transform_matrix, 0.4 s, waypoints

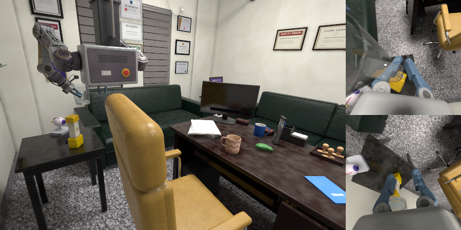R 420 -66 280, 0 -1 -100, -64 -76 0, 34. L 252 136 306, -9 -69 -72, -90 37 -24, 4. Base. Camera -1049 349 578, 74 -60 -32, -62 -79 4
right matrix: 0.765 -0.644 0.003 0.420 -0.644 -0.765 -0.007 -0.066 0.007 0.003 -1.000 0.280; gripper: 0.034
left matrix: -0.435 -0.896 -0.089 0.252 -0.624 0.371 -0.688 0.136 0.649 -0.244 -0.721 0.306; gripper: 0.004
base: 0.000 0.000 0.000

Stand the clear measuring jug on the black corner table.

right matrix: 0.765 -0.644 0.005 0.420 -0.644 -0.765 -0.006 -0.067 0.008 0.002 -1.000 0.280
left matrix: -0.440 -0.894 -0.085 0.252 -0.622 0.372 -0.689 0.135 0.648 -0.251 -0.719 0.306; gripper: 0.000
base: 0.001 0.029 0.073
